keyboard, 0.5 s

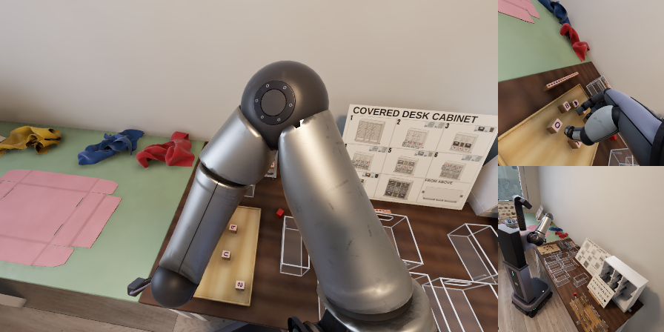R -127 525 178, 0 100 3, -4 -3 100, 17, tips 13 19 104, 12 60 105, 5 36 62, -9 34 55. Base. Head -20 49. Camera 612, 0 76 66, 100 0 0

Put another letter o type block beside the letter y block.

> a1 f15 w1
